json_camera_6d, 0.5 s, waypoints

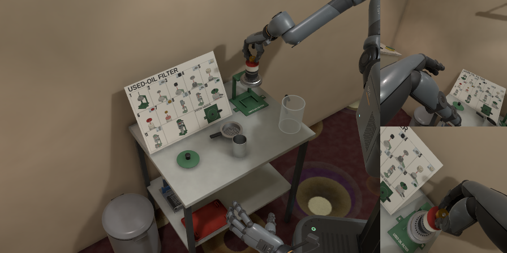R 261 -286 1645, 5 70 72, -75 -45 49, 19, tips 18 30 123, 25 65 124, 6 66 124, -14 43 56. L 179 246 1130, -6 -46 89, 95 26 20, 96, tips 17 13 122, 29 -106 123, 6 -107 125, -18 -107 121. Base. Camera 1978, -6 -70 -71
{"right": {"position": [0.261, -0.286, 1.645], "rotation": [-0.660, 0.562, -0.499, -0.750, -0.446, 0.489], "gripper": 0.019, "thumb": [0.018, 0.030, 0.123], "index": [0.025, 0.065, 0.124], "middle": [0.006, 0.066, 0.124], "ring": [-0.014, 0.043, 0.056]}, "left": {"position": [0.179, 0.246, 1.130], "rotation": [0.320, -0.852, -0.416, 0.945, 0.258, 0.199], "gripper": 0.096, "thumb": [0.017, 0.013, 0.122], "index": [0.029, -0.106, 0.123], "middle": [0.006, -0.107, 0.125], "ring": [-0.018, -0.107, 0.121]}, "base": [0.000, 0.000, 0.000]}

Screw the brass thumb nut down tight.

{"right": {"position": [0.263, -0.288, 1.646], "rotation": [-0.951, 0.254, -0.177, -0.305, -0.672, 0.675], "gripper": 0.005, "thumb": [0.020, 0.056, 0.112], "index": [0.024, 0.053, 0.120], "middle": [0.006, 0.052, 0.118], "ring": [-0.013, 0.042, 0.056]}, "left": {"position": [0.179, 0.245, 1.130], "rotation": [0.320, -0.852, -0.415, 0.945, 0.258, 0.199], "gripper": 0.096, "thumb": [0.017, 0.013, 0.122], "index": [0.029, -0.106, 0.124], "middle": [0.006, -0.107, 0.125], "ring": [-0.018, -0.107, 0.121]}, "base": [0.000, 0.000, 0.000]}
